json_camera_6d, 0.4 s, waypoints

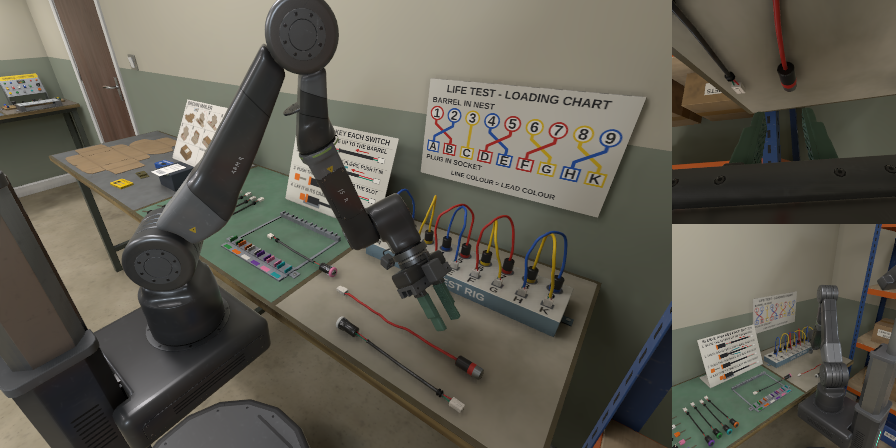R 212 182 680, 46 88 -10, 76 -34 56, 35. Base. Camera 605, -2 -86 -51
{"arm": {"position": [0.212, 0.182, 0.680], "rotation": [-0.456, 0.333, 0.825, 0.760, -0.337, 0.556], "gripper": 0.035}, "base": [0.000, 0.000, 0.000]}

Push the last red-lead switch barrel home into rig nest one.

{"arm": {"position": [0.251, 0.270, 0.692], "rotation": [-0.493, 0.367, 0.789, 0.698, -0.374, 0.611], "gripper": 0.035}, "base": [0.000, 0.000, 0.000]}
